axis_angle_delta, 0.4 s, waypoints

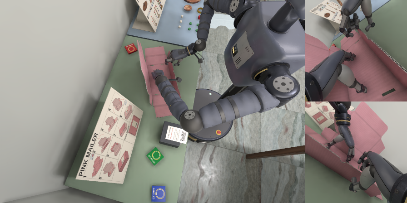R 385 -168 59, 42 7 -91, 89 15 42, 31, tips 16 15 108, 16 78 108, 6 44 74, -10 40 66, -21 39 60. L 461 -75 15, 2 -4 -100, -5 100 -5, 96, tips 15 15 122, 21 -106 124, 5 -99 126, -12 -107 122, -28 -104 102. Base. Camera 546 470 973, -3 -38 -92, -100 6 1

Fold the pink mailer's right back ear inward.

right position: 0.2 0.0 -0.1; rotation: 0.21 0.98 0.00 0.2; gripper: 3.0; thumb: 0.0 0.1 0.0; index: -0.1 0.0 0.0; middle: 0.0 0.0 0.0; ring: 0.0 0.0 -0.1; little: 0.1 0.0 -0.1
left position: -0.3 0.8 -2.2; rotation: 0.87 0.50 0.04 3.0; thumb: 0.3 -0.7 0.2; index: 0.0 0.0 0.0; middle: -0.1 -0.5 0.2
base: 0.0 0.0 0.0
